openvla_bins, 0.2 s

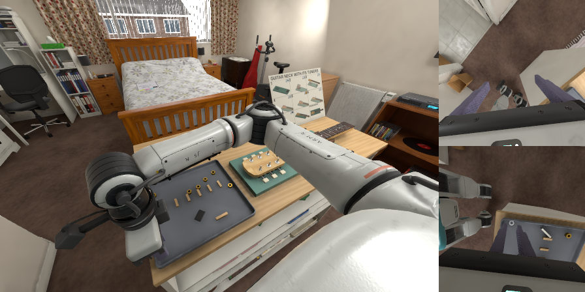R -144 248 376, 0 78 62, -47 -55 69, 26. L -470 177 206, 0 79 62, 17 -61 77, 128. Base. Camera 468, 0 -78 -62

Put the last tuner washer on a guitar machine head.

129 134 132 128 128 128 52 128 128 128 128 128 128 255 128 128 128
